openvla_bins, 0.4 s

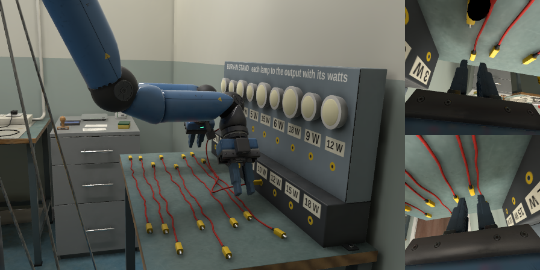R 98 129 883, 12 91 -39, 97 -2 25, 21. L -28 28 1352, -18 68 72, -96 3 -26, 21. Base. Camera 361, 3 -98 -20

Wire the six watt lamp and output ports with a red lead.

131 153 118 128 128 128 57 124 147 147 129 128 129 57 128 128 128
